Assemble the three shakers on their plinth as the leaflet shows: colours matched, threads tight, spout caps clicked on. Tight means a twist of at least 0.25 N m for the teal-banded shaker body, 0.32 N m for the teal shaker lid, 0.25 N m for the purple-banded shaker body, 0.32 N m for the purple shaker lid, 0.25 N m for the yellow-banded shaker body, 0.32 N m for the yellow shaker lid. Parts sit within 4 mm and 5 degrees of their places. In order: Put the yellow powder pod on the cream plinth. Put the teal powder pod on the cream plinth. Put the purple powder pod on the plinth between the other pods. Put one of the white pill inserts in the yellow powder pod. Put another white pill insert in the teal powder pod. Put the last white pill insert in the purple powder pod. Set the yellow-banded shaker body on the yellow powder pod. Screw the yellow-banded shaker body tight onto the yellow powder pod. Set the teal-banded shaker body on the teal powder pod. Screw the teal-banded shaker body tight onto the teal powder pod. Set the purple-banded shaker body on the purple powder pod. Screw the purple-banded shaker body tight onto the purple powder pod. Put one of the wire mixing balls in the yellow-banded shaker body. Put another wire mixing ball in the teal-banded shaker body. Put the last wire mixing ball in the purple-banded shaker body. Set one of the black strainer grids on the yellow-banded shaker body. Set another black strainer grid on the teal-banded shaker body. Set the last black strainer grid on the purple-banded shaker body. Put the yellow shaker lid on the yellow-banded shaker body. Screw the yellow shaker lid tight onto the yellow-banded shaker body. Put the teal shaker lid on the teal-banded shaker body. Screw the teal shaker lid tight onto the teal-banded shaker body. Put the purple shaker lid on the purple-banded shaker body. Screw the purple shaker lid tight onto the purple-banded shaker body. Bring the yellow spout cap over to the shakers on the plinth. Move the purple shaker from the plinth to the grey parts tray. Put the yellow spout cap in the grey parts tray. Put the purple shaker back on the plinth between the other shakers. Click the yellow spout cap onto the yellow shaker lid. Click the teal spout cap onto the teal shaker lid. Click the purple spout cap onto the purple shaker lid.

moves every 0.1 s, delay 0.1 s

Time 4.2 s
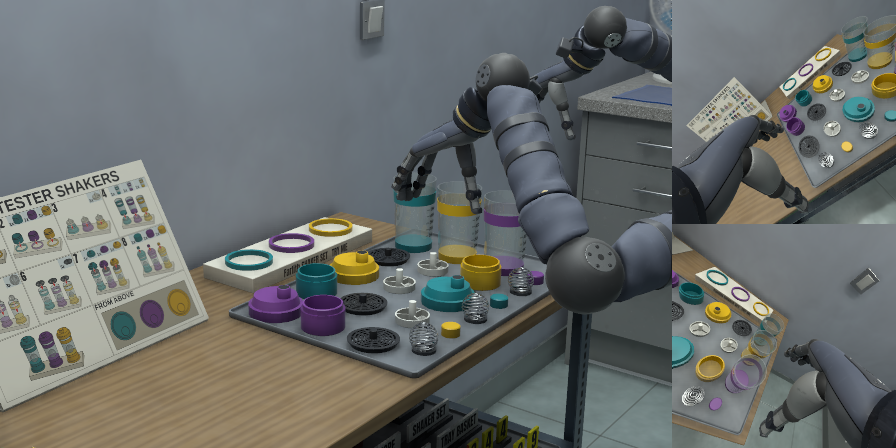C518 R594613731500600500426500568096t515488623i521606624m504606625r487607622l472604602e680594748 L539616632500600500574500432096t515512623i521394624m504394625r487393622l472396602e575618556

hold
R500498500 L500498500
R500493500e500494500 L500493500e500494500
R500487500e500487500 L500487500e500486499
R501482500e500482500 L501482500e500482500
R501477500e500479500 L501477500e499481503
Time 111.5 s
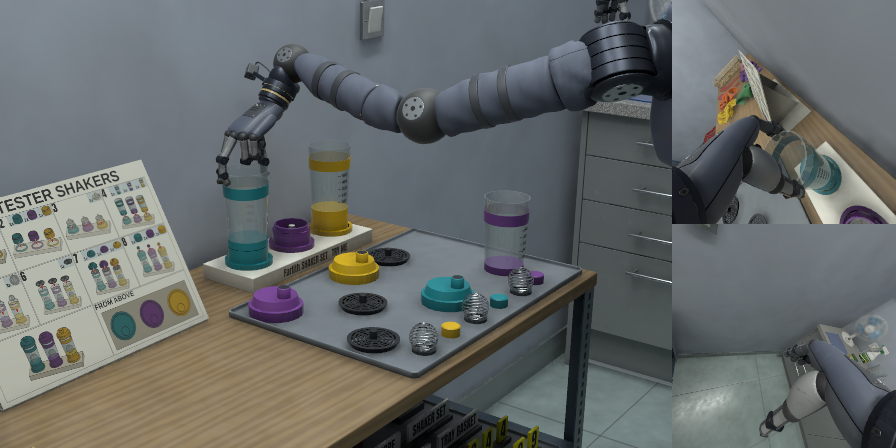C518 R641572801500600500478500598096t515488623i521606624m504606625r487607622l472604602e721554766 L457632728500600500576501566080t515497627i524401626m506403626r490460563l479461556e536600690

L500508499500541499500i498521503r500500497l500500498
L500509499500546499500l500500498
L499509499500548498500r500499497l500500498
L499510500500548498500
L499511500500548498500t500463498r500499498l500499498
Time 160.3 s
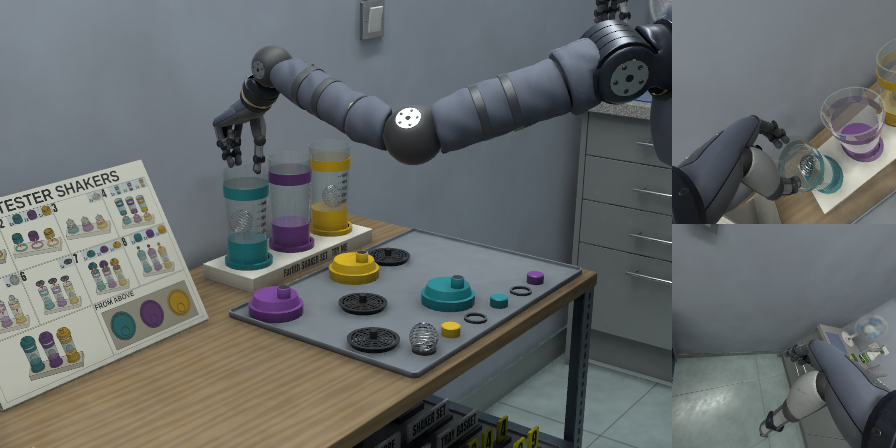C518 R641572801500600500478500598096t515488623i521606624m504606625r487607622l472604602e721554766 L456628728500600500567500426052t515487624i524420626m507420625r490460561l478460555e529598658

L502491499r500500502l501500504
L509487492500503500500r500500502l500500502e502504493
L519485480500506500500r500500502e506512481
L529490468499509500500t500503500i500497500m500497500r500500502e511520471
L537496459500512500500r500500502
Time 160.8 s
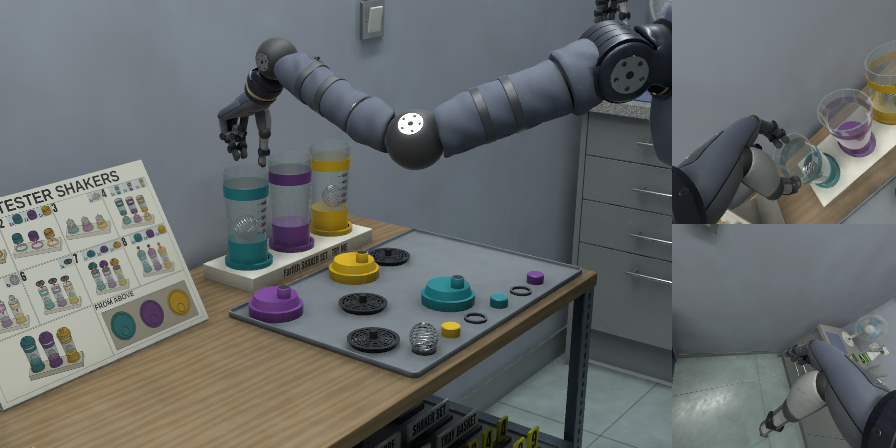C518 R641572801500600500478500598096t515488623i521606624m504606625r487607622l472604602e721554766 L462622722500600500563500422052t515487624i524420626m507420625r490460565l478461559e532602650

L540506455500513499500
L539516454499513499500
L539522456499513499500
L539525457499513499500
L539525457499513499500
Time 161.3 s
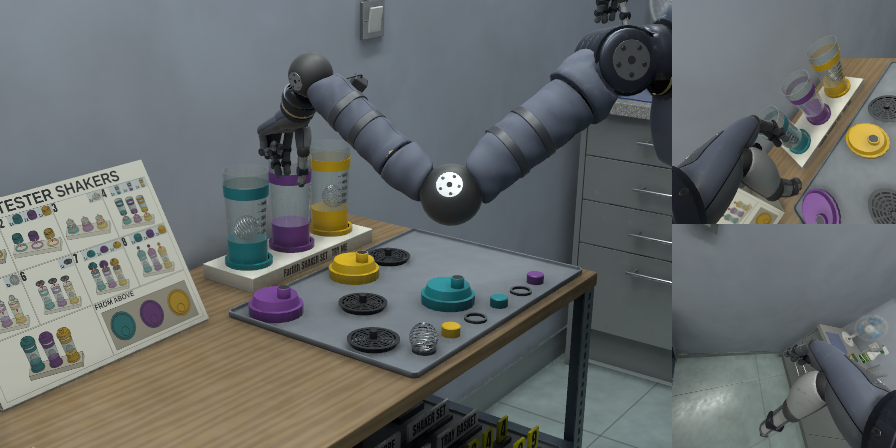C518 R641572801500600500478500598096t515488623i521606624m504606625r487607622l472604602e721554766 L483629699499600500543501410057t515489624i524417626m507417625r490460566l478461559e548622634

L539525457499513499500
L539526457500513499500
L539526457500513499500
L539526458499513499500
L539525458499513499500
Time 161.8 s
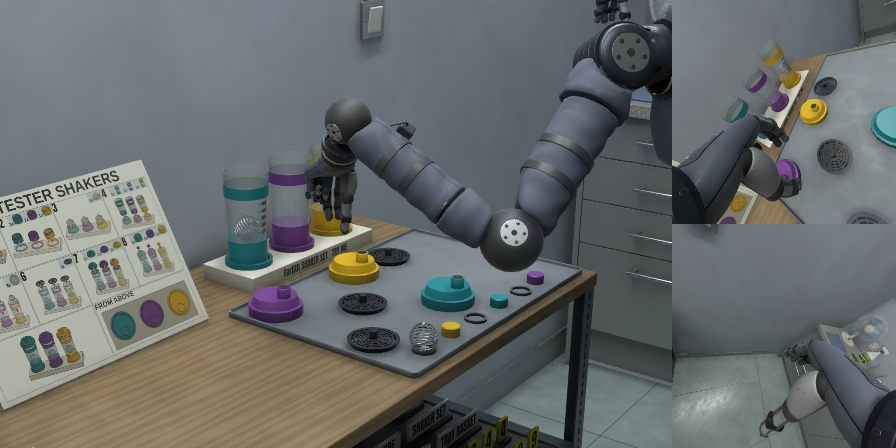C518 R641572801500600500478500598096t515488623i521606624m504606625r487607622l472604602e721554766 L506644673499600500518500402057t515489624i524417626m507417625r490460566l478461559e570632619

L539525457500513499500
L539526457500513499500e544499474
L538526458500512499500e543490469
L537524459500512499500
L533521464500511499500
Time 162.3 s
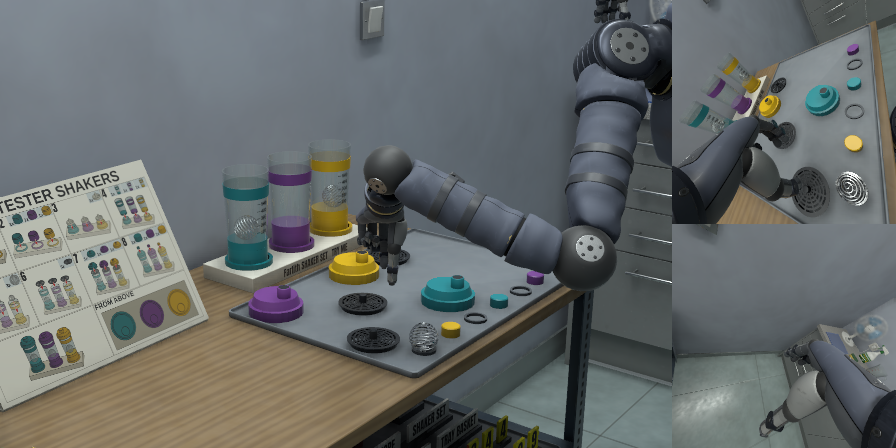C518 R641572801500600500478500598096t515488623i521606624m504606625r487607622l472604602e721554766 L525656652499600500497500400057t515489624i524417626m507417625r490460566l478461559e594630605

L524515474500508499500
L513509485
L505504494499502500500
hold
L500500501500500500500
